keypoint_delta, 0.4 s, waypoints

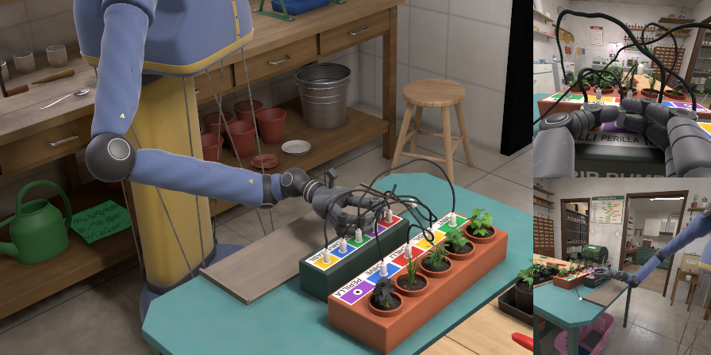R 187 990 1578, 69 6 -72, -72 -2 -69, 4, tips 0 -16 159, 15 8 162, -15 13 161. Base. Camera 1878, -3 47 88, 100 7 0

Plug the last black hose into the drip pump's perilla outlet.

R489496511511499510490499490t500494500i500512499m500507499 B500500500
